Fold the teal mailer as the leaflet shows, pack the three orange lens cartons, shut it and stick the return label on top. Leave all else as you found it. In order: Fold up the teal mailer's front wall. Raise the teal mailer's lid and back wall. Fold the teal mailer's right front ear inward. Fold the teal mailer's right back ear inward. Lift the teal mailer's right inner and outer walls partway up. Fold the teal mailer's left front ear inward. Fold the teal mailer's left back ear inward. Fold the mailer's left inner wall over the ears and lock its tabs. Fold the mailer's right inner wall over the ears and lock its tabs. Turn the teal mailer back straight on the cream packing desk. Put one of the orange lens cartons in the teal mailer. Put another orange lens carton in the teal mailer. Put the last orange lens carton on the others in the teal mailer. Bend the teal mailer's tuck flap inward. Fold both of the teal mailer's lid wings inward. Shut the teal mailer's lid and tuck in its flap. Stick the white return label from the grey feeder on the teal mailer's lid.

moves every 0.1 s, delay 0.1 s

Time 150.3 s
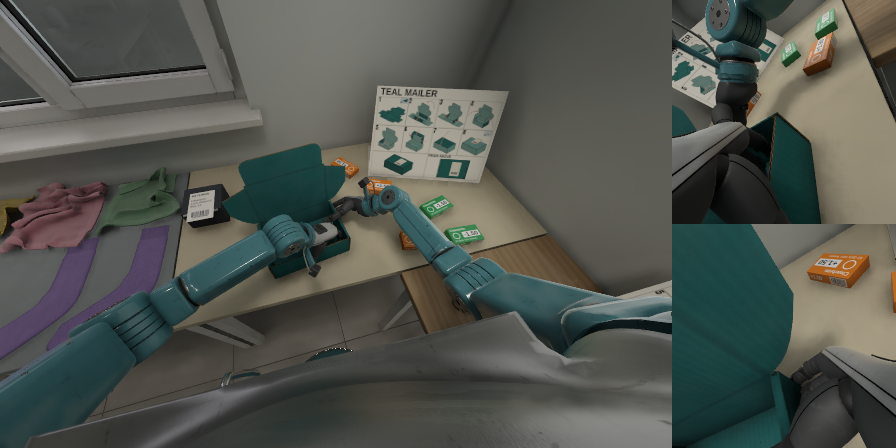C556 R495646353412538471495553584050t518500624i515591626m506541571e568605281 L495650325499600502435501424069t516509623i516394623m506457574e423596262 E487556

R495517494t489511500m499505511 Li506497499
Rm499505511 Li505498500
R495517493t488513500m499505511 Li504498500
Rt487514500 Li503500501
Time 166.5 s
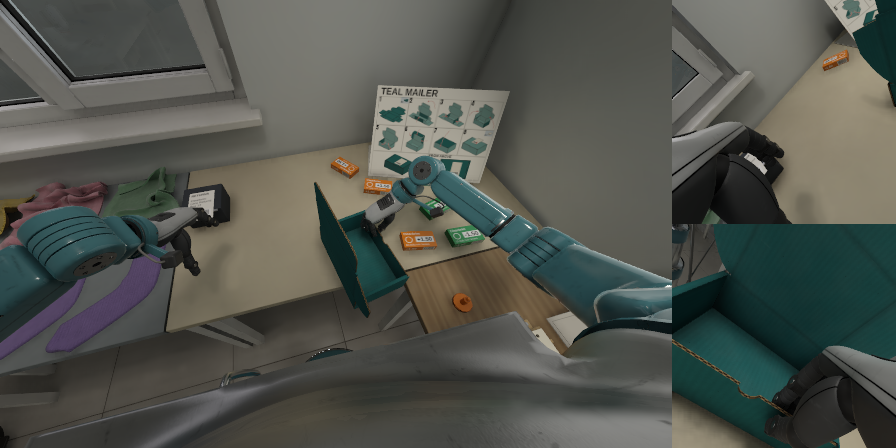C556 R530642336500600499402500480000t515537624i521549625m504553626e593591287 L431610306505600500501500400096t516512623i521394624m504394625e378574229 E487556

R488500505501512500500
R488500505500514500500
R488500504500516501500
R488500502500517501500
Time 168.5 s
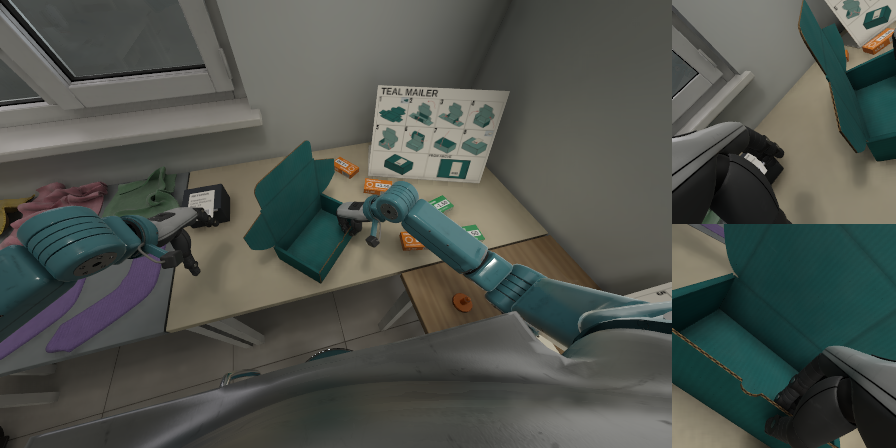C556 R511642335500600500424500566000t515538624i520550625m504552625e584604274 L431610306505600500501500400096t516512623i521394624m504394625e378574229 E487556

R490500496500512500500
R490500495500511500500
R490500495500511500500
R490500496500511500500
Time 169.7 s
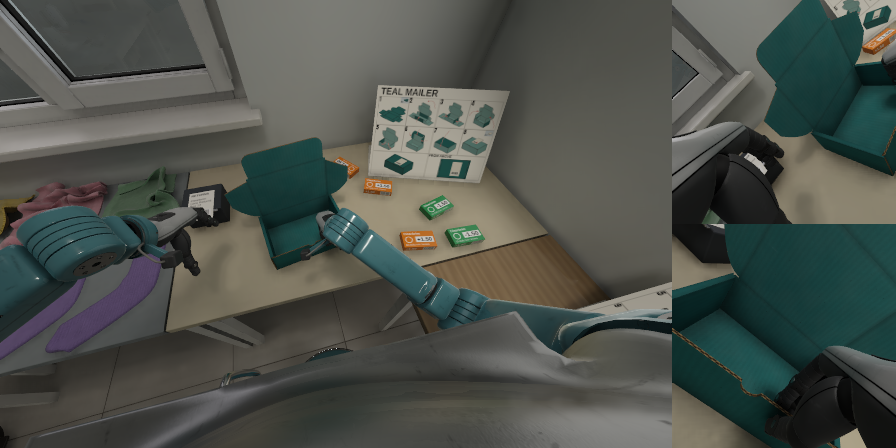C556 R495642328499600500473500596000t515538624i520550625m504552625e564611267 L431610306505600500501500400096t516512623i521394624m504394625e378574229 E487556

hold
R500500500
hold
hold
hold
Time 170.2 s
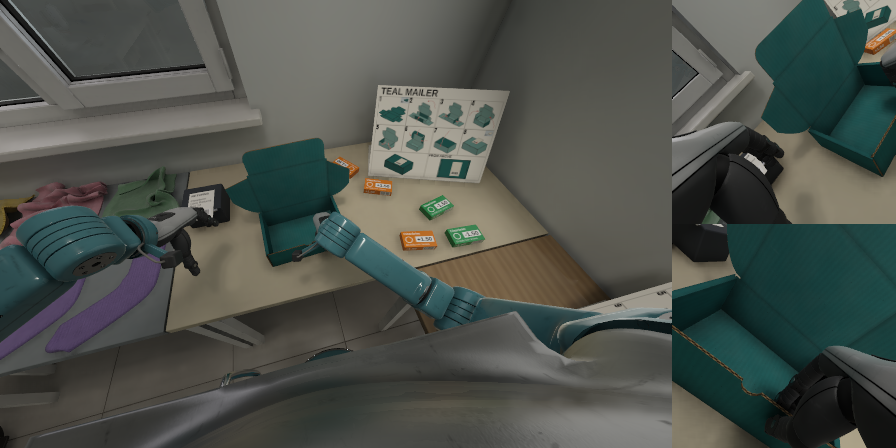C556 R494642327499600501478499598000t515538624i520550625m504552625e562610268 L431610306505600500501500400096t516512623i521394624m504394625e378574229 E487556

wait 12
Rt503515495i500492497m501495498
Rt501507498i500496499m500498499
Rt500499500i499500500m499500500
Ri499501500m500501500
Rt500498500i500502500m500502500
Rt500498500i500503500m500502500
Rt501497500i500504500m500504500
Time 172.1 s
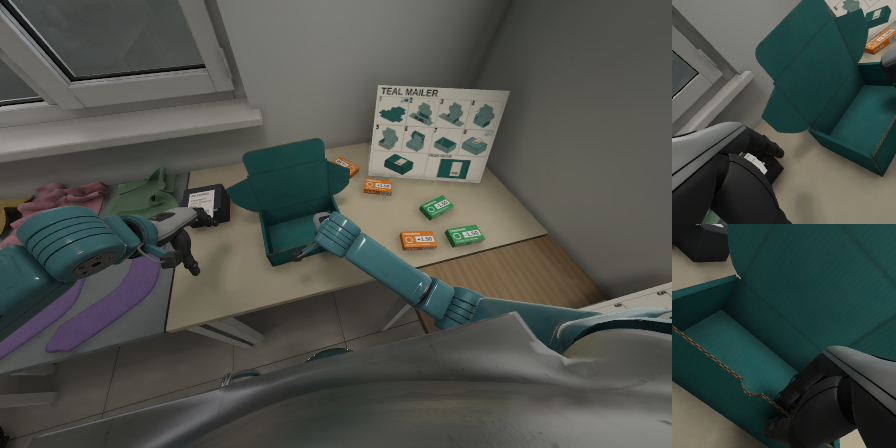C556 R494642327499600501478499598002t515536624i520552626m504554625e562610268 L431610306505600500501500400096t516512623i521394624m504394625e378574229 E487556

Rt501491500i500512500m500511500
Rt500486500i500514500m500515500
Rt500483500i501517500m500516500
Rt500482500i501520500m501518500
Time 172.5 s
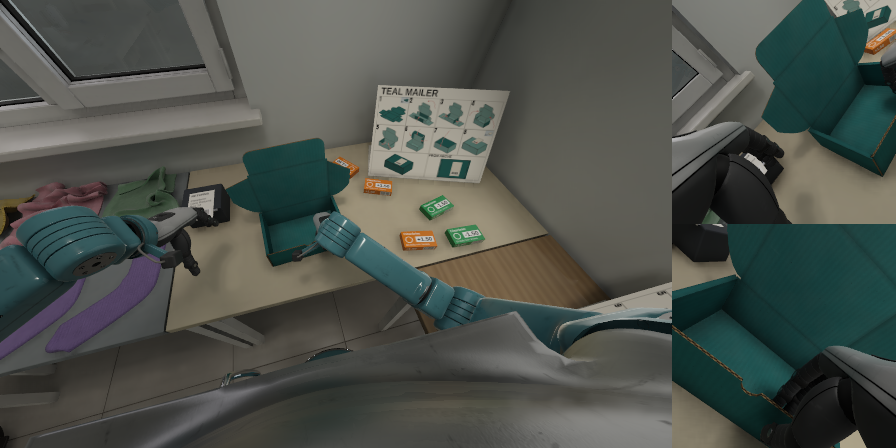C556 R494642327499600501478499598027t515524624i520565625m503567625e562610268 L431610306505600500501500400096t516512623i521394624m504394625e378574229 E487556

Rt500486500i501517500m501515500
Rt500493500
hold
hold
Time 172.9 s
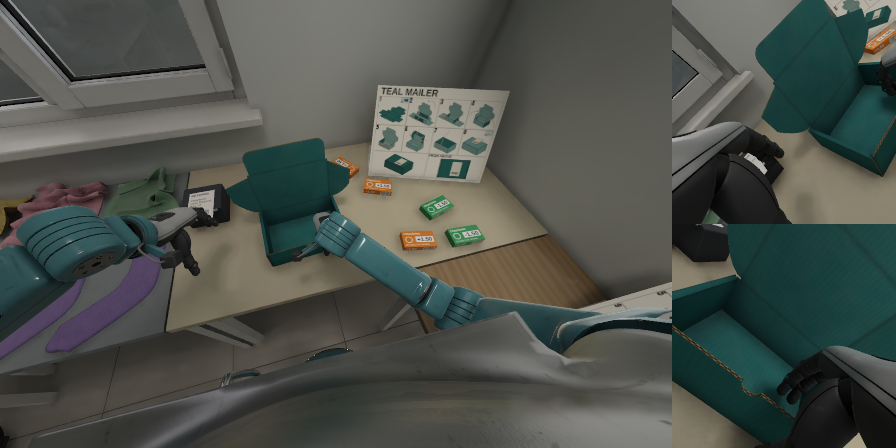C556 R494642327499600501478499598059t515509624i521583626m504583625e562610268 L431610306505600500501500400096t516512623i521394624m504394625e378574229 E487556

hold
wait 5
R500493500e501497506
R500483500e503494514
R501474501499499500500e504492519
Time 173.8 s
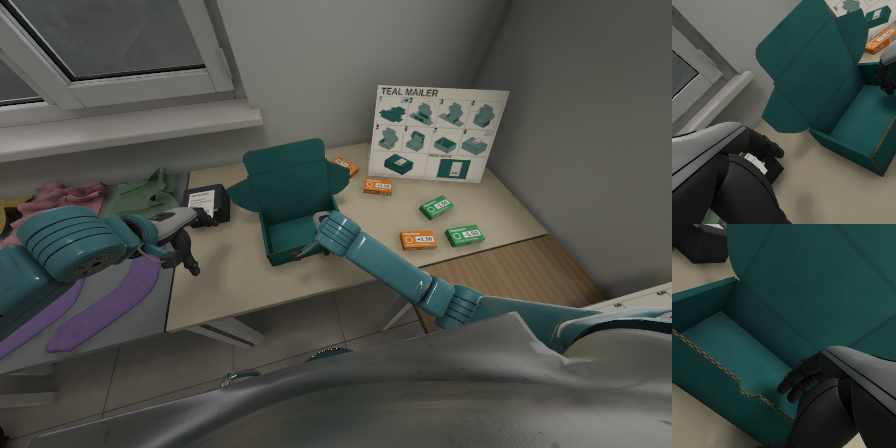C556 R494640328500600501478499598060t515509624i521584626m504585625e562610269 L431610306505600500501500400096t516512623i521394624m504394625e378575230 E487556

R504470503499498500500e505490521
R514470511500494500500e514489521
R525473520499489500500
R534476526499485501500
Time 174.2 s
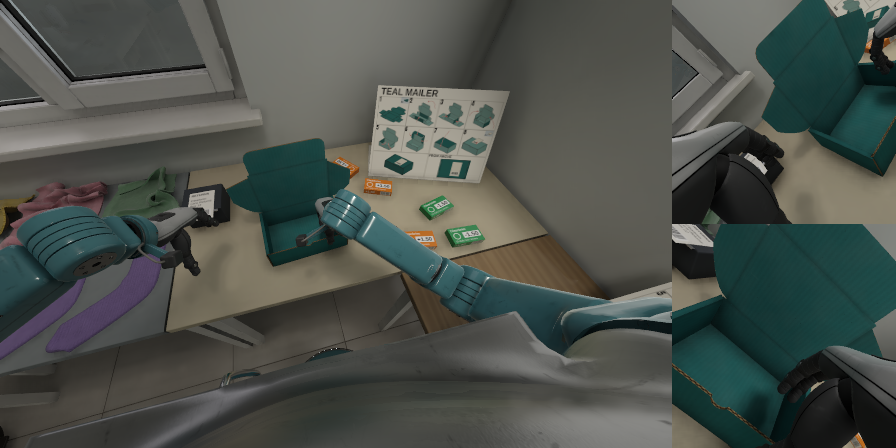C556 R499627332500600500469500595060t515509624i521584626m504585625e569605279 L431610306505600500501500400096t516512623i521394624m504394625e378574230 E487556

R537478529499484502500
R538479529499484502500
R538479530499484501500
R538480529499483501500
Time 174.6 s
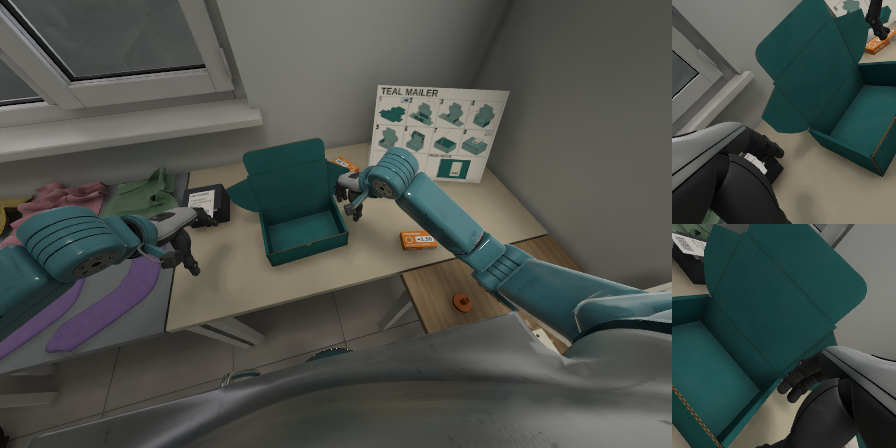C556 R515617344498600498448500585060t515509624i521584626m504585625e584597286 L431610306505600500501500400096t516512623i521394624m504394625e378574229 E487556

R537480528499484502500
R531483524499487502500
R522487518499490501500
R512493510500494501500
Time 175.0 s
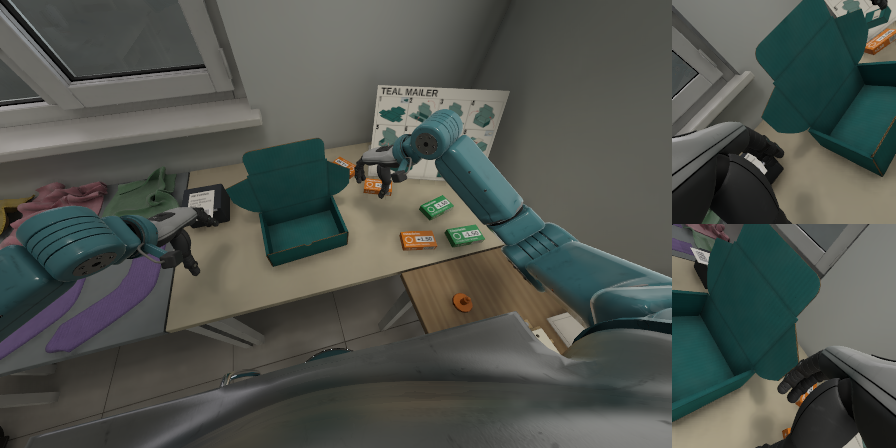C556 R527610354496600496432500573060t515509624i521584626m504585625e592589290 L431610306505600500501500400096t516512623i521394624m504394625e378574229 E487556

R505497504
hold
hold
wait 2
R500501499
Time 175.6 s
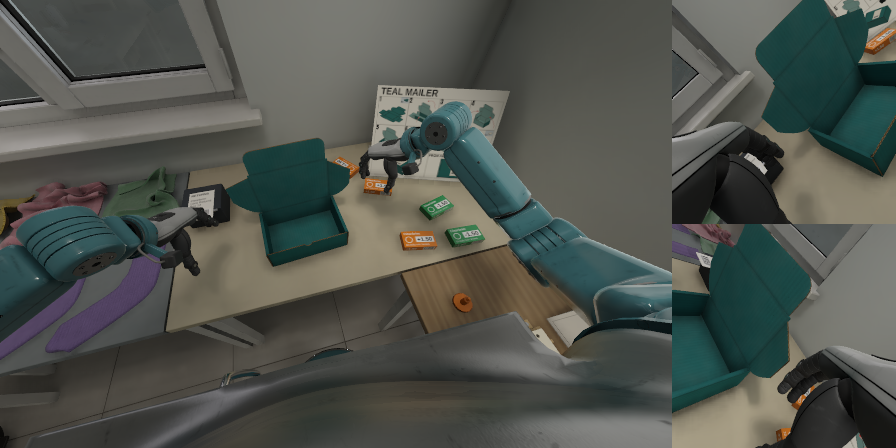C556 R529610355496600497431499572060t515509624i521584626m504585625e593588290 L431610306505600500501500400096t516512623i521394624m504394625e378574229 E487556

hold
hold
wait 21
R500503500 L500503500
R500510500e502506502 L500509501e503514500
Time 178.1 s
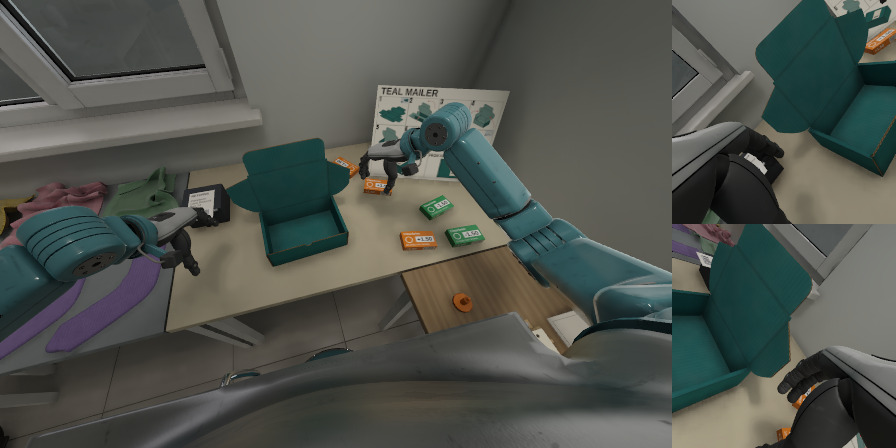C556 R529610355496600497431499572060t515509624i521584626m504585625e593588290 L431610306505600500501500400096t516512623i521394624m504394625e378575229 E487556

R499519500499500499500e504514504 L500518501499500500500e504527500
R500526500e504521504 L500526500e504533500
R500526501e504522502 L500527500e503532499
R500524500e504522502 L500524500e503530499
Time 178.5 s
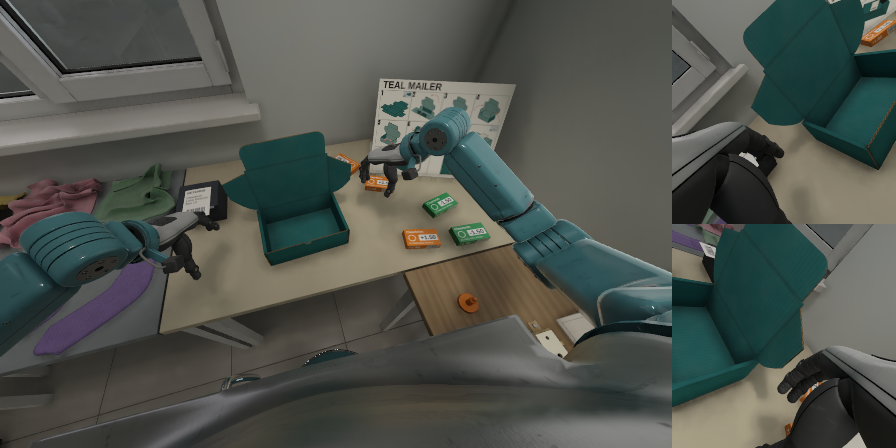C556 R529612352497600496431501572060t515509624i521584626m504585625e595588288 L431612304505600499501499400096t516512623i521394624m504394625e380579226 E487556

R500521500e504521503 L500521500e502528500
R500519500e504520503 L500519500e501527501
R500514500e505518505 L500514500e501525502
R500505499e504510504 Le501518502
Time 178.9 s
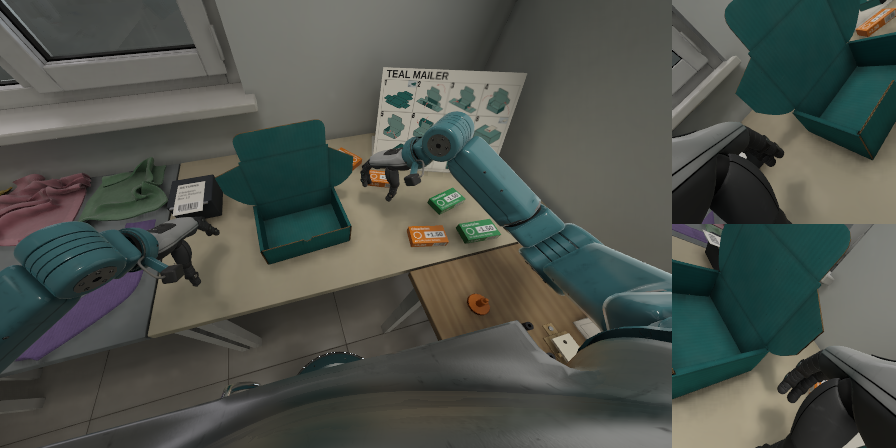C556 R530611349497600496431500572060t515509624i521584626m504585625e598587287 L432611301505600500501500400096t516512623i521394624m504394625e382581224 E487556

hold
hold
hold
L500501500500500500500
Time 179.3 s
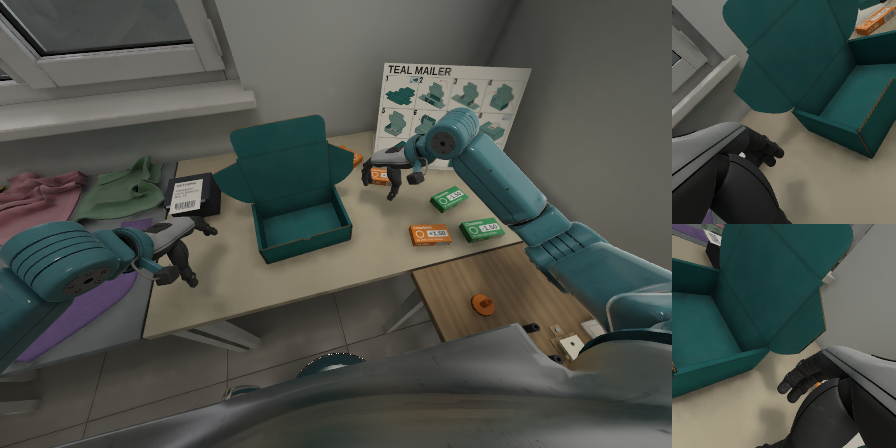C556 R530610348496600496431500572060t515509624i521584626m504585625e598586287 L432610300505600500501500400096t516512623i521394624m504394625e382582224 E487556

hold
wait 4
Ri500501500
Rt500492500i500510498m500505499
Rt497477497i500525493m500517497
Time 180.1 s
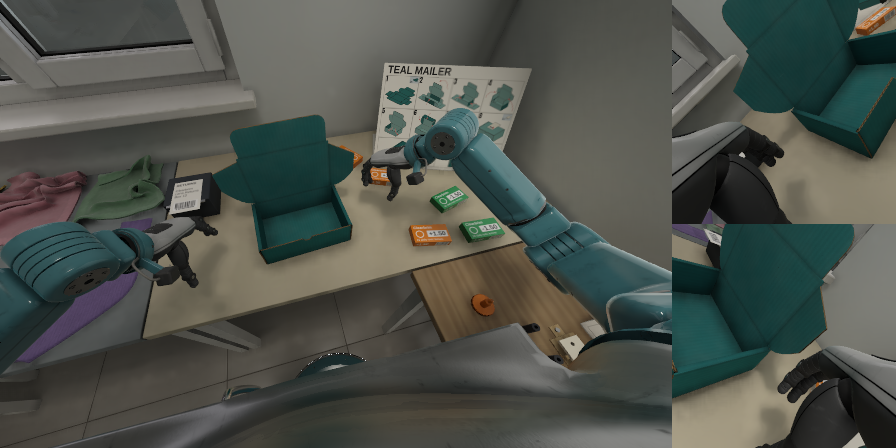C556 R530610348497600496431501572064t515507624i521587625m504586625e598586287 L432610300505600500501500400096t516512623i521394624m504394625e382582224 E487556

Rt500463489i500534488m500529493
Rt501465483i500532485m500534487
Rt500478486i500521488m500529486
Rt500488490
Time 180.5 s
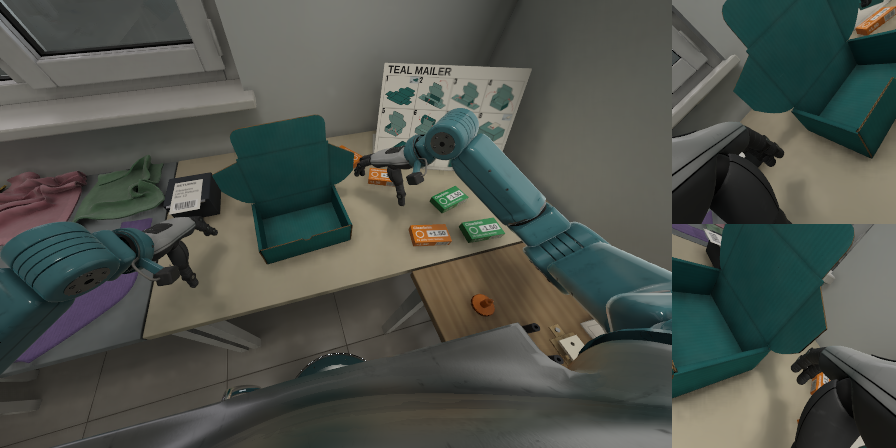C556 R530610348497600496431501572096t515473614i522623612m504619616e598586287 L432610300505600500501500400096t516512623i521394624m504394625e382582224 E487556

hold
hold
hold
R503501505502497500500t500506505i500495504m500494504
R506501510504493499500t500512509i500490509m500489509
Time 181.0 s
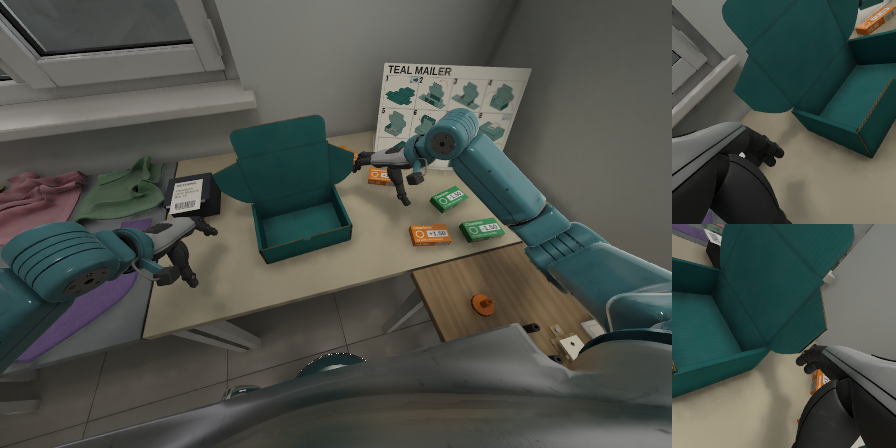C556 R530610348497600496431501572096t515463606i522629607m504630608e598586287 L432610300505600500501500400096t516512623i521394624m504394625e382582224 E487556

R510501515506490497500t500512509i500489510m500488510
R512502518508487496500t500509507i500488509m500489509
R513503520509486496500t500505504i500492505m500494504
R513503521509486496500t500504502m500496502
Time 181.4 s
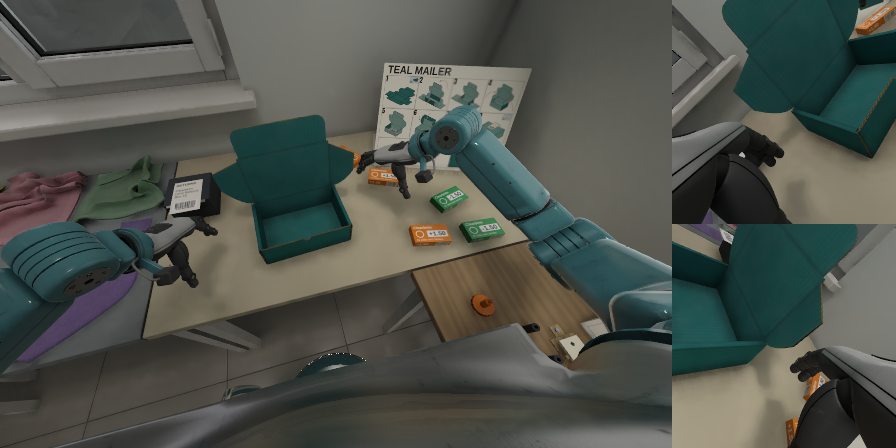C556 R534610354500600504422498562096t515476616i522618618m504618619e599584288 L432610300505600500501500400096t516512623i521394624m504394625e382582224 E487556

R514502521508486495500t500502501
R514503521508485495500t500496497i500496501m500497501
R514503521509485496500i500499500m500499500
R514503521509485496500t500502501
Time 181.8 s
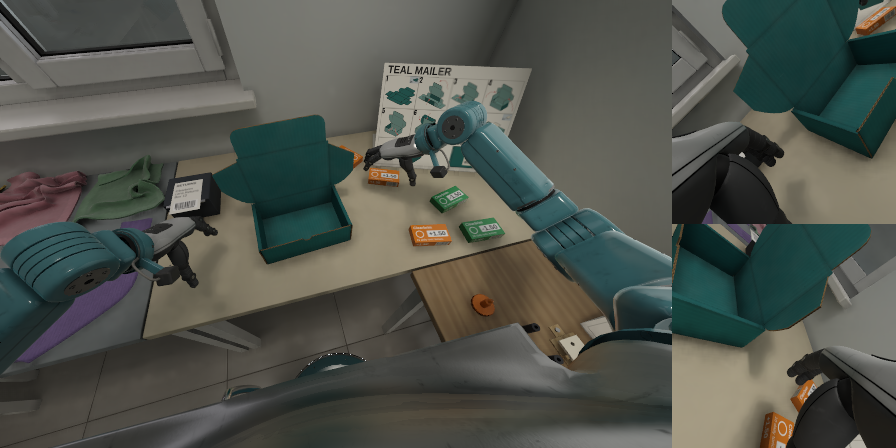C556 R540612364505598518409497541096t515478617i521611621m504613621e600581291 L432610300505600500501500400096t516512623i521394624m504394625e382582224 E487556

R514502521509486496500t500505502i500498501m500499500
R513503519508487496500t500511504i499494502m500497501
R510502515506489496500t500498499i500501499m500501500
R507501511505492497500t500498499i500502499m500501500
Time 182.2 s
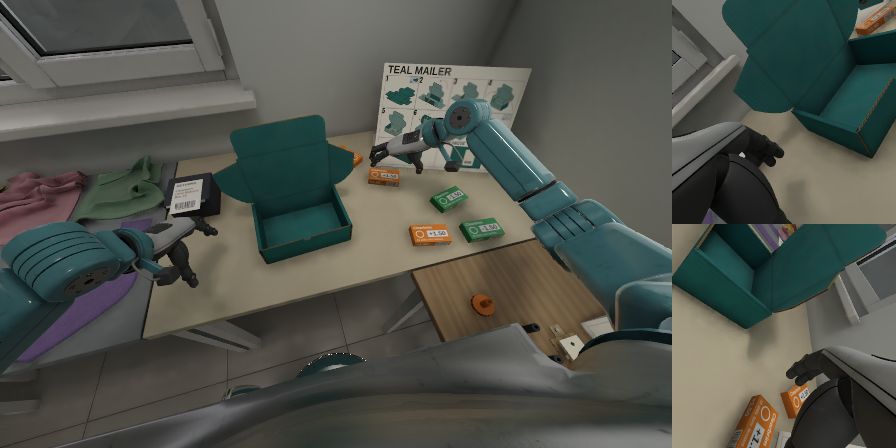C556 R545613372505595529403498524096t515482619i521609622m504612621e599579293 L432610300505600500501500400096t516512623i521394624m504394625e382582224 E487556

R503501506t500503501i500499500m500499500
Rt501500500i500503499m499500500
R500499500t500504501i500500501m500499500
Rt500497499i500503499m500502500
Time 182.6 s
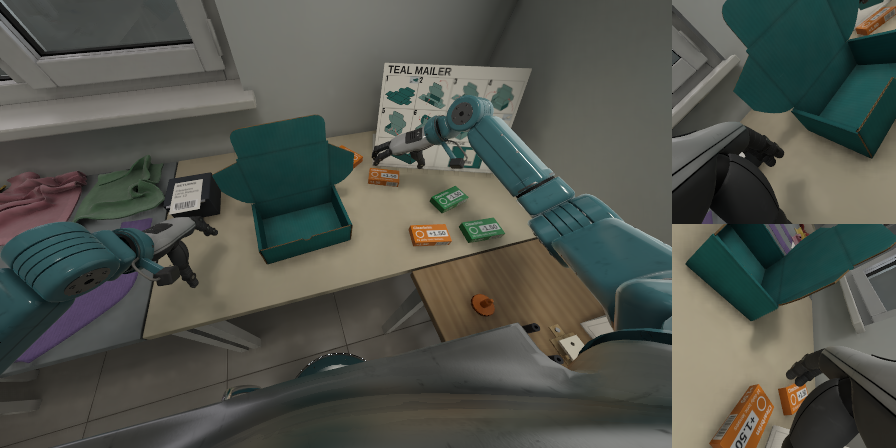C556 R547613376505594534401499517096t515484620i521610621m504612622e598578295 L432610300505600500501500400096t516512623i521394624m504394625e382582224 E487556

hold
hold
hold
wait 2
R496509504
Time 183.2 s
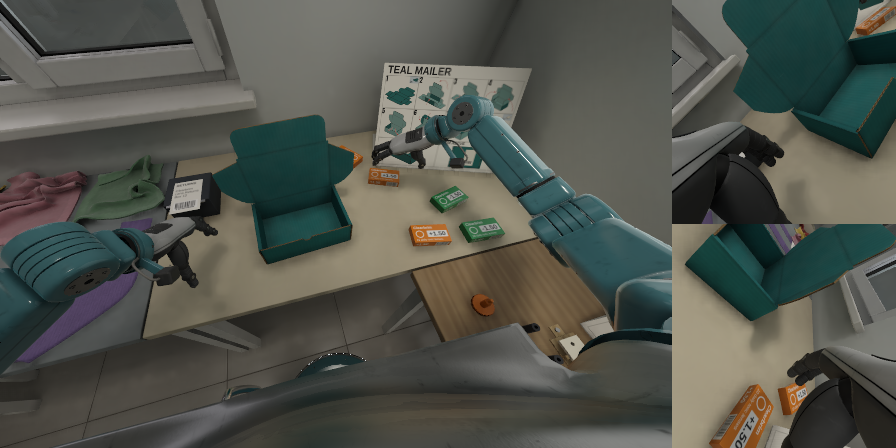C556 R547613376505594534401499517096t515481619i521612620m504613622e598578295 L432610300505600500501500400096t516512623i521394624m504394625e382582224 E487556

R491519508500499500500
R487527512
R487531514500499500500
R491532514
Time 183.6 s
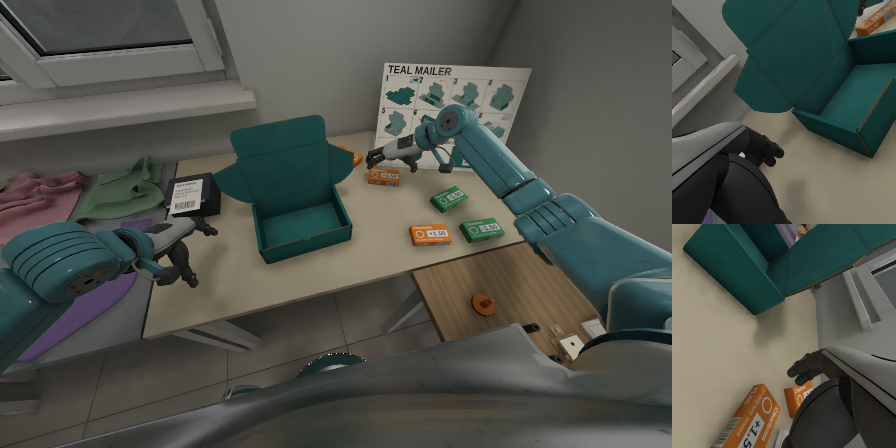C556 R543623380505594533401499516096t515481619i521613620m504613622e590580297 L432610300505600500501500400096t516512623i521394624m504394625e382582224 E487556

R496529512
R499524509
R500520506
R501512504
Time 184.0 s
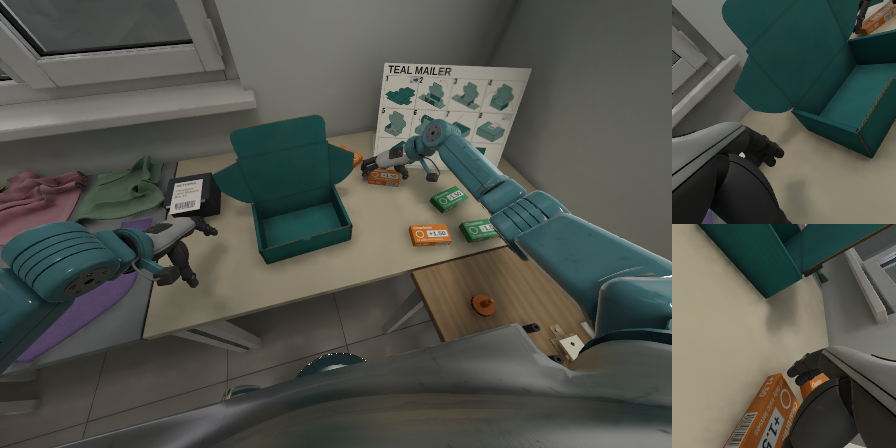C556 R542634384505594534401499516096t515481619i521613620m504613622e583581300 L432610300505600500501500400096t516512623i521394624m504394625e382582224 E487556

hold
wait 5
R500499500
hold
hold
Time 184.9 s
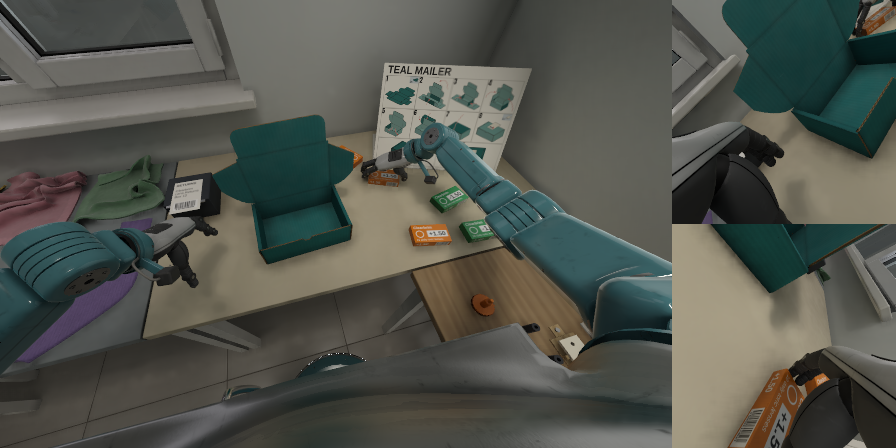C556 R542634385505594534401499516096t515481619i521613620m504613622e583581300 L432610300505600500501500400096t516512623i521394624m504394625e382582224 E487556

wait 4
Rt500503502i500498502m500496502
Rt500508505i500492505m500490504
Rt500511505i500488505m500488503
Rt500511504i500486504m500489502
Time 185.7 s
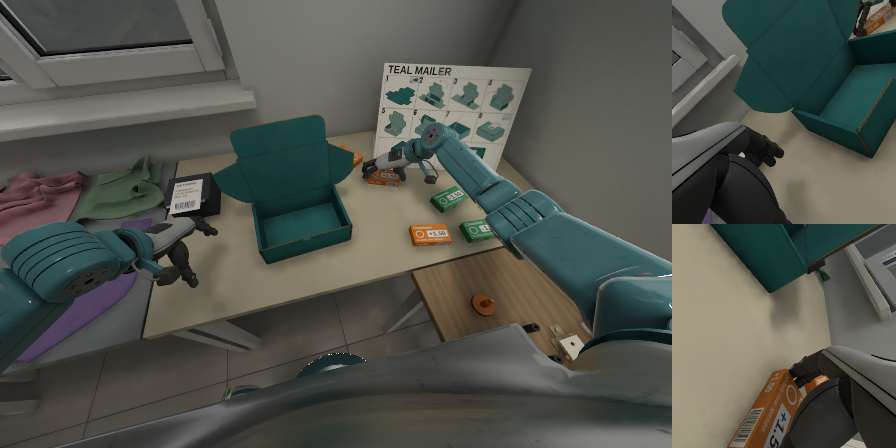C556 R542634385505594534401499516096t515485622i521608623m504607624e583581300 L432610300505600500501500400096t516512623i521394624m504394625e382582224 E487556

Rt500503501i500497501m500502500
Rt500510503i500498501m500502500
Rt501517504i500494502m500499501
Rt501520504i499488503m500495501
R500501501t501518504
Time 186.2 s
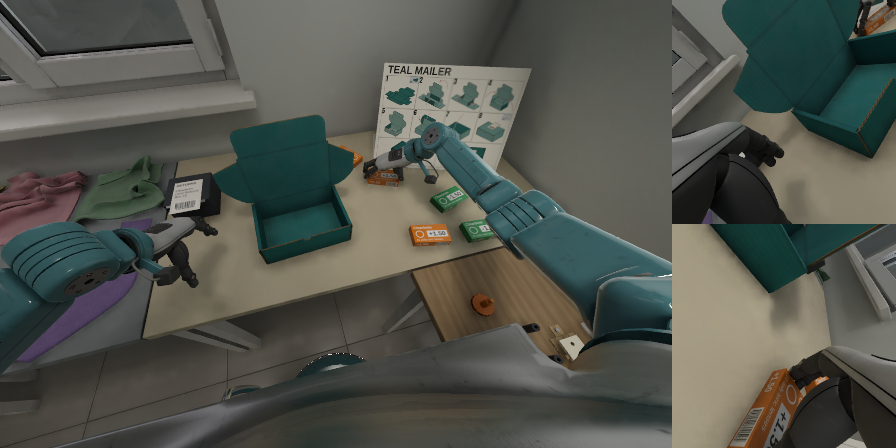C556 R542634385505594534401499516096t514490624i521606624m504604625e583581300 L432610300505600500501500400096t516512623i521394624m504394625e382582224 E487556

Rt501518503i500484504m500492500
Ri500485504
hold
hold
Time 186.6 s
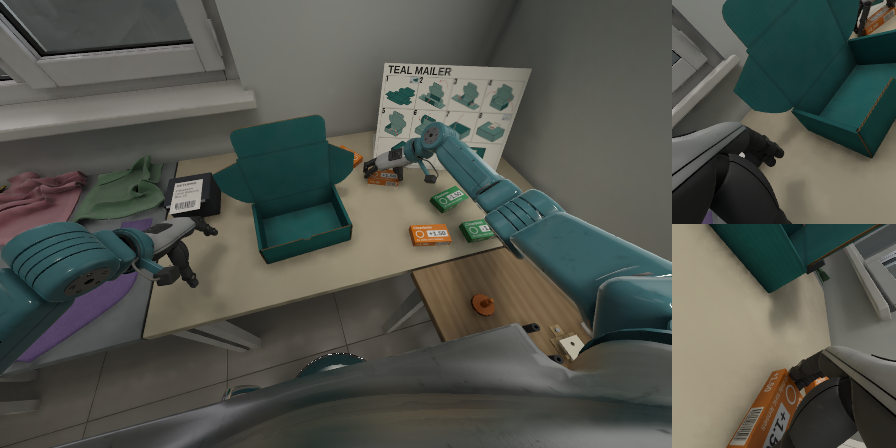C556 R542634385504594534401499516096t515491624i521605625m504602625e583581300 L432610300505600500501500400096t516512623i521394624m504394625e382582224 E487556

hold
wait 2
R501498500
R501488500
R500475500
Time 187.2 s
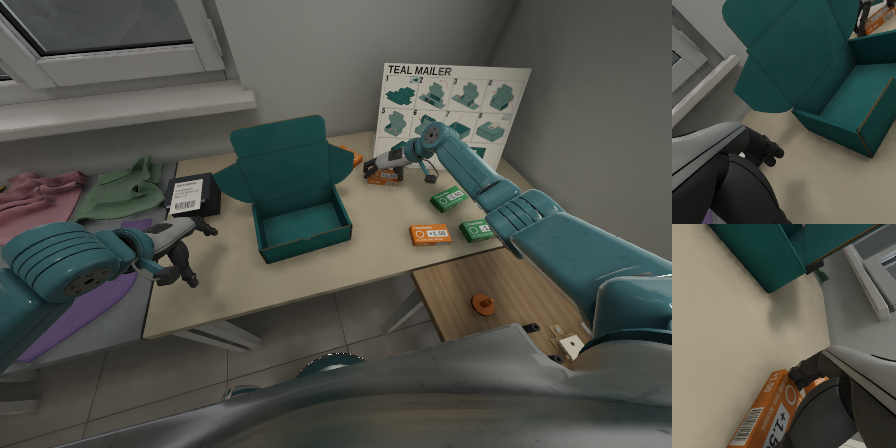C556 R542633385504594534401499516096t515491624i521604625m504602625e583581300 L432610300505600500501500400096t516512623i521394624m504394625e382582224 E487556

R500462500
R501457500
R504455498
R504461491500499500500
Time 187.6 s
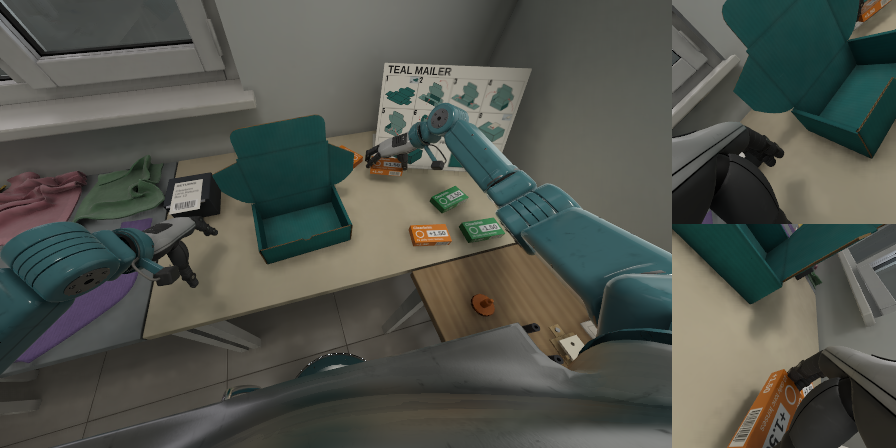C556 R542618385505594534401499516096t515491624i521604625m504602625e588576301 L432610300505600500501500400096t516512623i521394624m504394625e382582224 E487556

R501477474500497500500
R495493459499494500500
R487500451499493500500
R480501450500493500500
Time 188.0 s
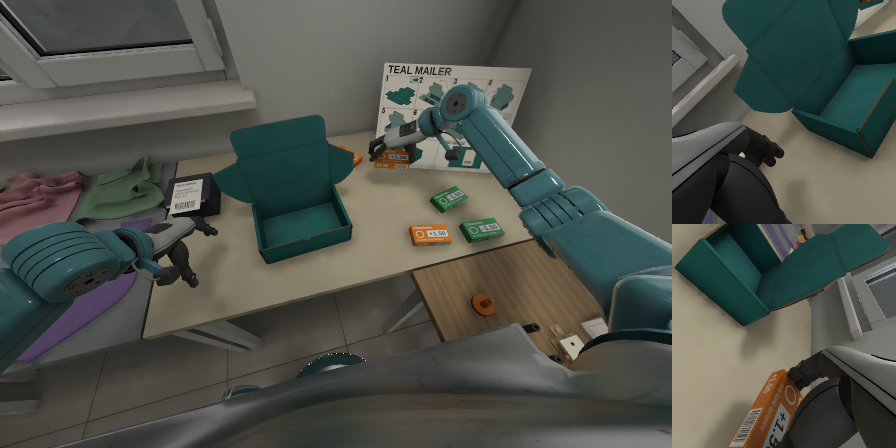C556 R542609372503594534401500510096t515491624i521604625m504602625e598579294 L432610300505600500501500400096t516512623i521394624m504394625e382582224 E487556

R476501451500493500500e516507483
R473501453499492501500
R468501456499491501500
R462501462499491500500
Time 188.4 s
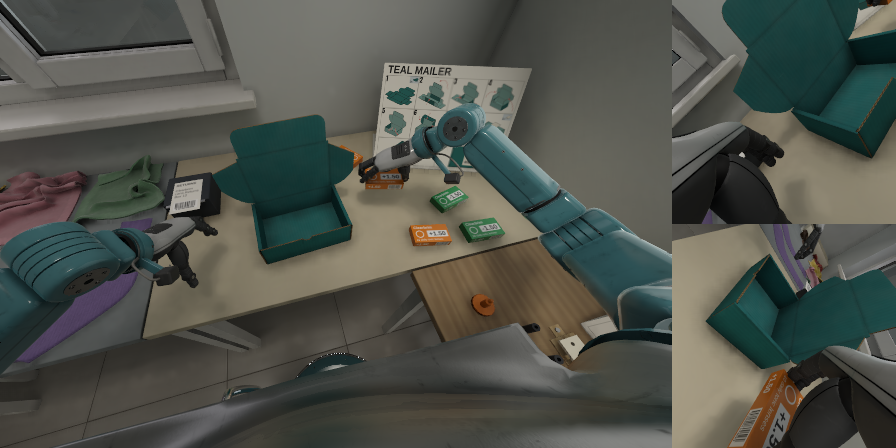C556 R531609352500594535400500500096t515491624i521604625m504602625e602582288 L432610300505600500501500400096t516512623i521394624m504394625e382582224 E487556

R456501471499491500500
R451501479499491500500
R448501484500490501500
R447501487500491501500
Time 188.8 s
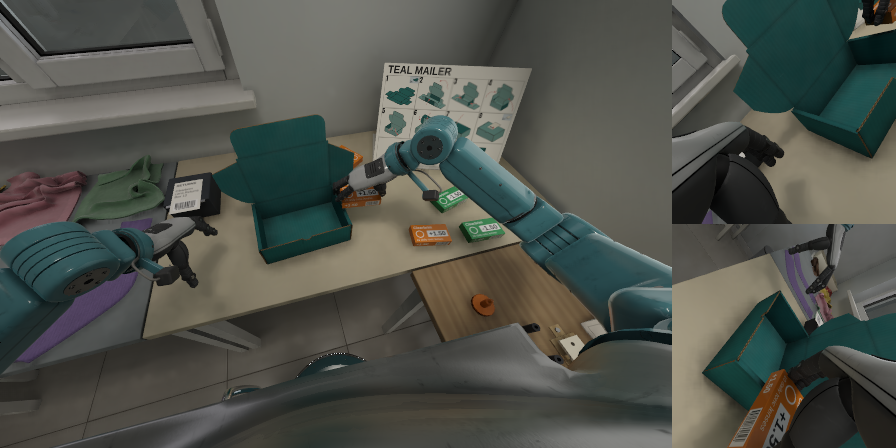C556 R515610342496594534401500489096t515491624i521604625m504602625e595585291 L432610300505600500501500400096t516512623i521394624m504394625e382582224 E487556

R447500488500491500500
R448500489500491500500
R448502491500491500500
R453507497500492501500
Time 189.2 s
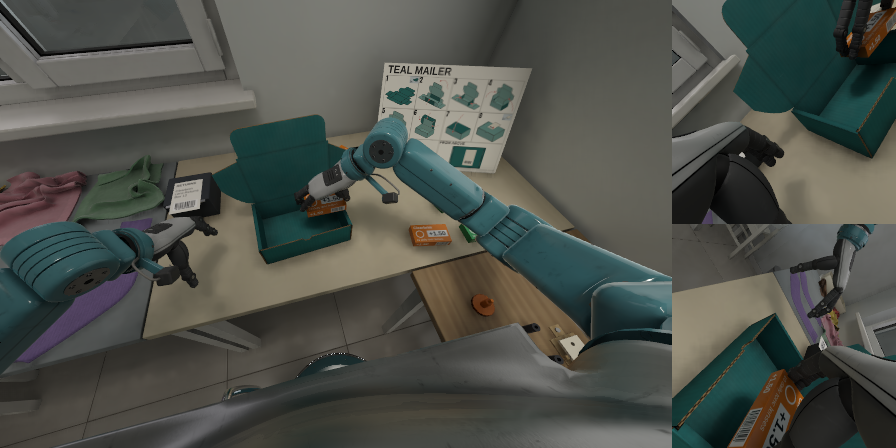C556 R490610336491594533403500474096t515491624i521604625m504602625e574587298 L432610300505600500501500400096t516512623i521394624m504394625e382582224 E487556

R465516511500495501500
R478525521
R489532519500499500500
R495535512
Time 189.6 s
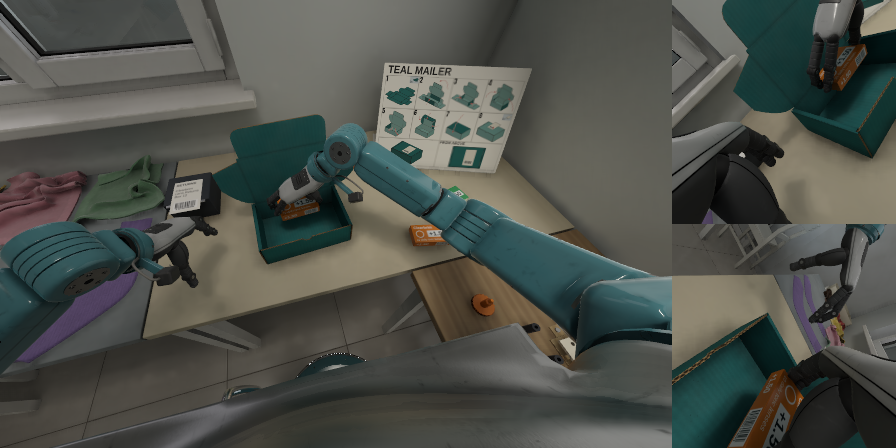C556 R476618340489594531405500468096t515491624i521604625m504602625e562587299 L432610300505600500501500400096t516512623i521394624m504394625e382582224 E487556

R499533506
R500528503
R501521501i498486503m501495501
R501514500
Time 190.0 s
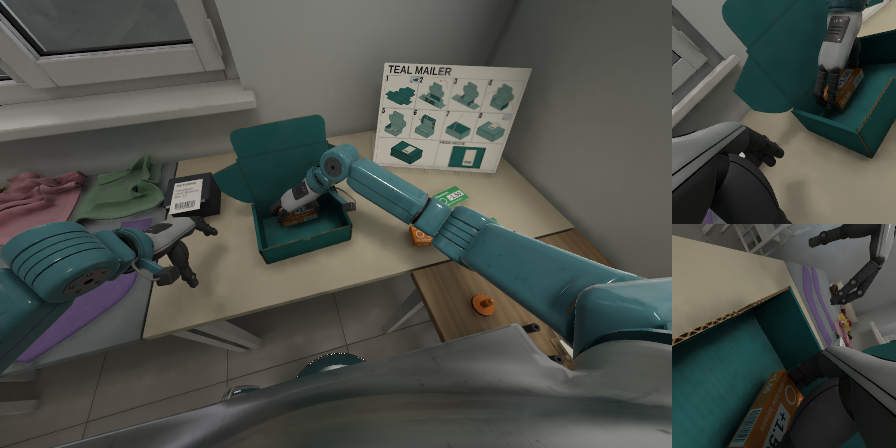C556 R476631343489594531405500467096t515491624i521604625m504602625e560590297 L432610300505600500501500400096t516512623i521394624m504394625e382582224 E487556

hold
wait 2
R500501500
Rt501515504i500490503m500495501
Rt500506501i500496501m500498500
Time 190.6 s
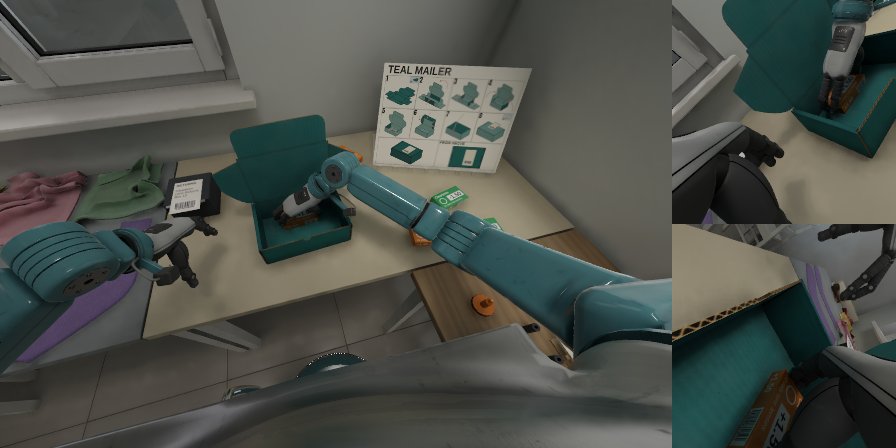C556 R476633343488594532405499467096t515490624i520605624m504602626e560590297 L432610300505600500501500400096t516512623i521394624m504394625e382582224 E487556

Rt500499500i500499500m500501500
R500502500i500499500
Rt500501500i500501500m500503500
Rt500501501i500502500m500503500
Rt500499499i500504498m500505498
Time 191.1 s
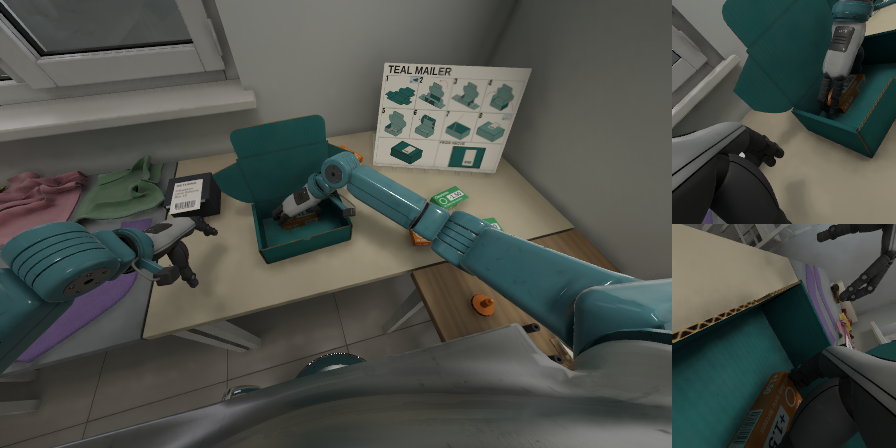C556 R476633343488594531405499467096t515487623i520606624m504604626e560590297 L432610300505600500501500400096t516512623i521394624m504394625e382582224 E487556

Rt500497498i501504498
Rt501498499i502503498m500503499
Ri501501500
Rt501501501i500499501m500501500
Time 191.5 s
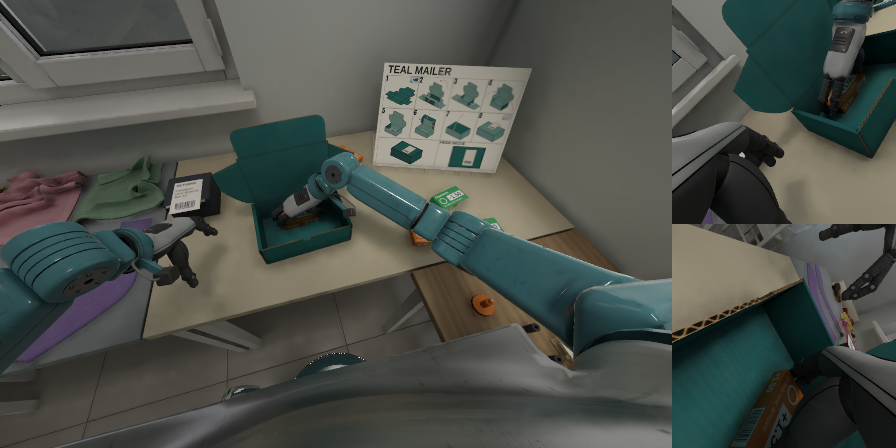C556 R476634343489594532405500467096t515484621i521610622m504608624e560590297 L432610300505600500501500400096t516512623i521394624m504394625e382582224 E487556

Ri500499501
Rt500501500
hold
Ri500499500
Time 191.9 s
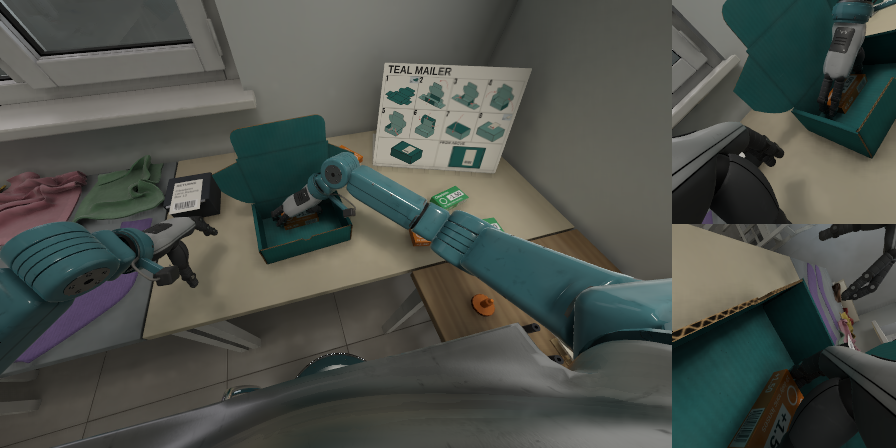C556 R476633343489594532405500467096t516485622i521609623m504609624e560590297 L432610300505600500501500400096t516512623i521394624m504394625e382582224 E487556

hold
R500499500
R501491497
R503481492
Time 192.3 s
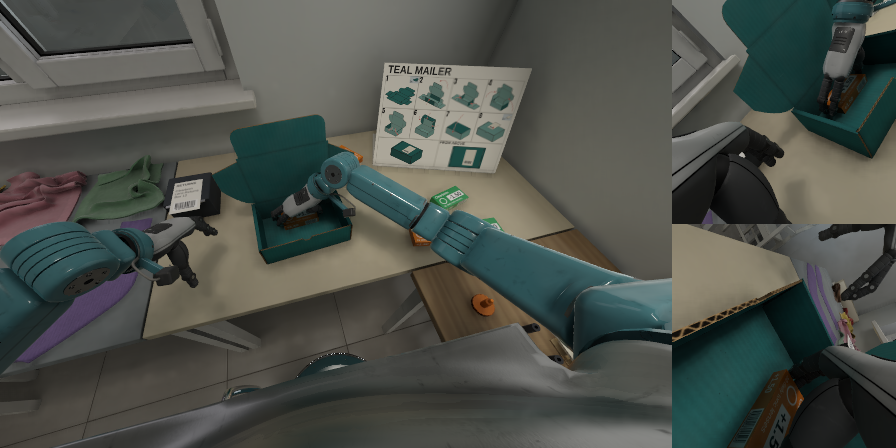C556 R476632342489594532405499467096t515485622i521608623m504609624e561590297 L432610300505600500501500400096t516512623i521394624m504394625e382582224 E487556

R506471486
R509464481
R516462477500502500500
R524465475499504501500
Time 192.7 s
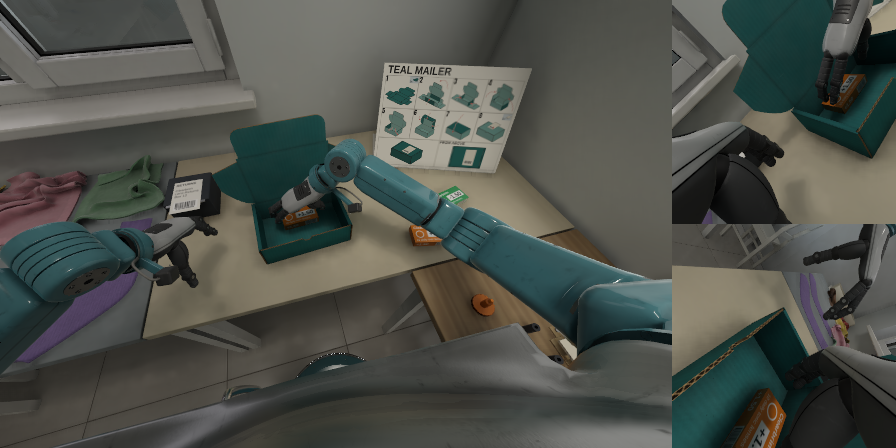C556 R480618335489594532405500468096t515485622i521608623m504609624e568589297 L432610300505600500501500400096t516512623i521394624m504394625e382582224 E487556

R534475482496509501500
R542486494494514501500
R546493502493517501500
R546495505493517501500
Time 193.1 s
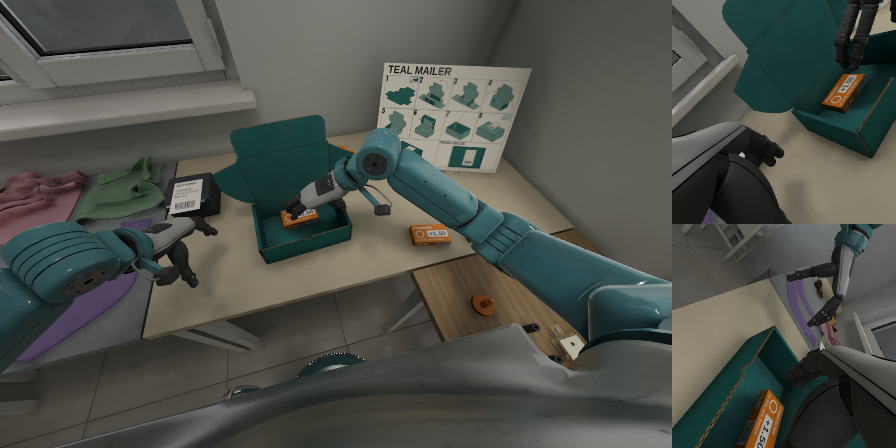C556 R496611331492596528401496486096t515485622i521608623m504609624e583589293 L432610300505600500501500400096t516512623i521394624m504394625e382582224 E487556

R545496505493517501500
R545496505493517502500
R545496505493518502500
R546495505493518501500
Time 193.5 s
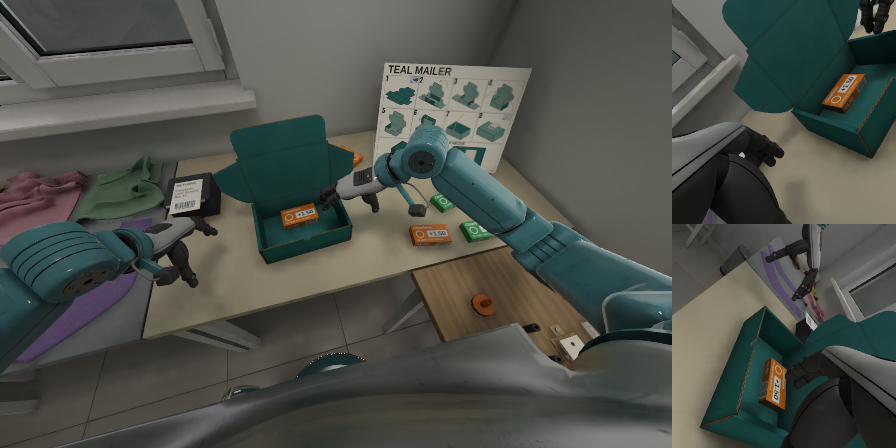C556 R515609332495598520401493512096t515485622i521608623m504609624e598587286 L432610300505600500501500400096t516512623i521394624m504394625e382582224 E487556

R545495505494518501500
R545496506494517501500e529490481
R545496506493517501500e527489480
R546496505493518501500e527486480
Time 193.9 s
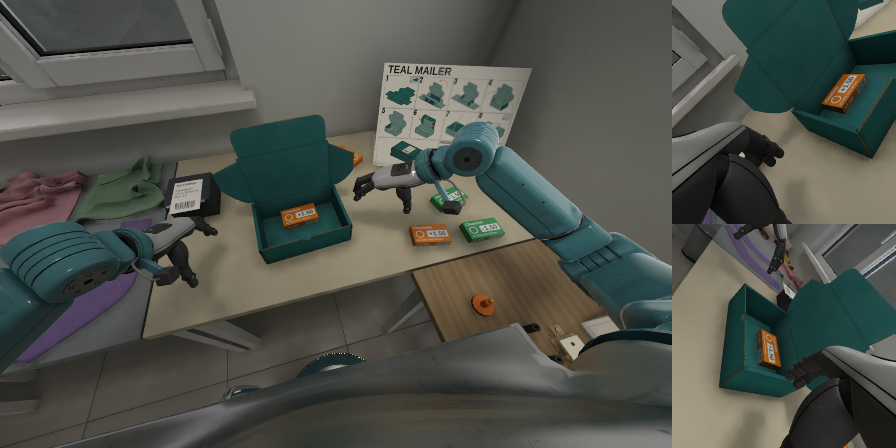C556 R532607334497599512406493534096t515485622i521608623m504609624e608584280 L432610300505600500501500400096t516512623i521394624m504394625e382582224 E487556

R546496505494518501500
R545496505494517501500
R545495505493517501500
R544496505493517501500
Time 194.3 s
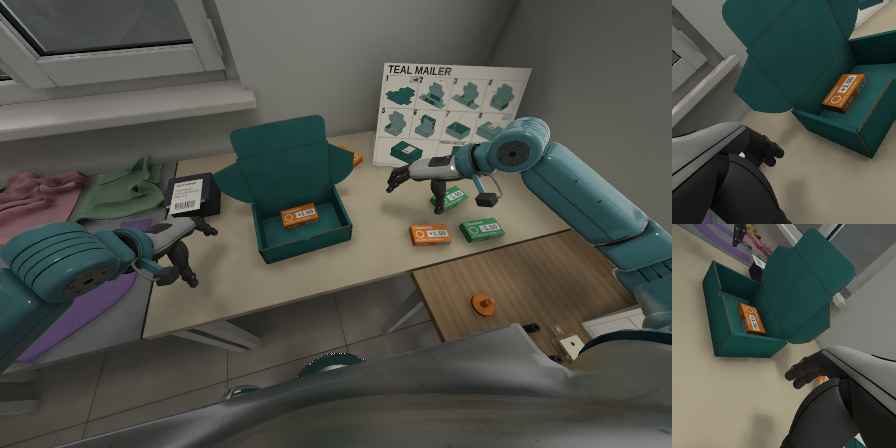C556 R551605336497600504418496557096t515485622i521608623m504609624e619577272 L432610300505600500501500400096t516512623i521394624m504394625e382582224 E487556

R537496504495514501500
R527497503496510501500
R515499502498506500500
R506500501
